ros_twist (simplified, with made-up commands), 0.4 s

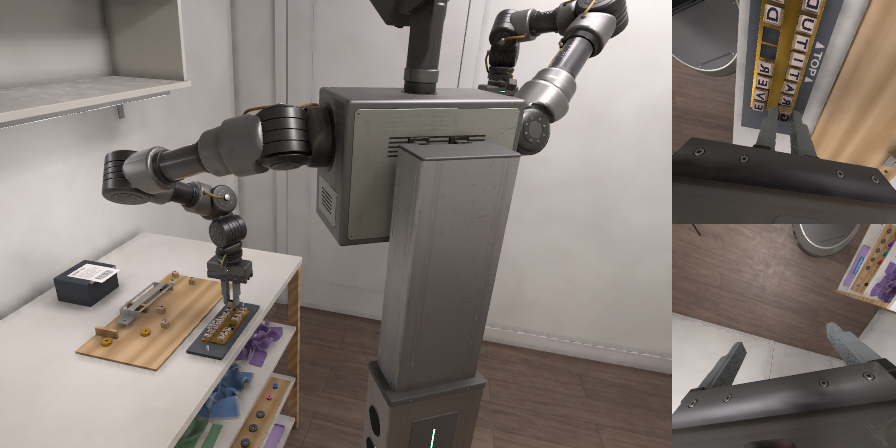R 419 -447 491, 0 0 -100, 0 100 0, 110. L 334 353 46, 0 0 -100, 51 86 0, 17. Base. Camera -763 423 742, 87 -29 -39, -29 -95 4

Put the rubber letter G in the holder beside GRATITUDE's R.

right_twist: {linear: {x: 0.000, y: 0.000, z: 0.000}, angular: {x: 0.00, y: 0.00, z: 0.00}}
right_gripper: {position: 0.110}
left_twist: {linear: {x: 0.001, y: 0.001, z: -0.026}, angular: {x: 0.00, y: 0.00, z: 0.00}}
left_gripper: {position: 0.013}
cmd_vel: {linear: {x: 0.000, y: 0.000}, angular: {z: 0.000}}
